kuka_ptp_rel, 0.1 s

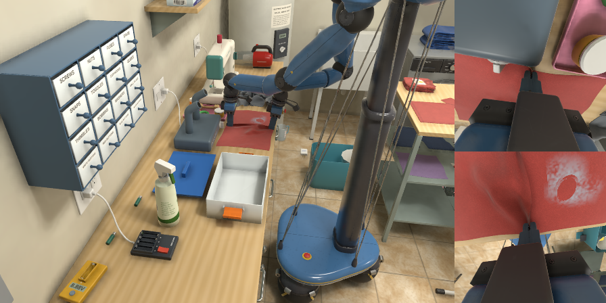R joints -32 -18 111 -5 -84 32, 322 -85 16, 17 0 -99, 1 -100 0, 3. L joints -34 33 46 -1 -79 35, 526 -84 14, 2 0 -100, 1 -100 0, 2. Torso joints 830. Base. Camera 271 1453 884, 14 -82 -55, -99 -17 0

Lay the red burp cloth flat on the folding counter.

R: PTP_REL {A1 0.01, A2 -0.47, A3 2.82, A4 -0.23, A5 -1.64, A6 -0.68}
R: GRIP(5.4)
L: PTP_REL {A1 -0.25, A2 -2.12, A3 6.54, A4 -0.75, A5 -3.49, A6 0.80}
L: GRIP(0.5)
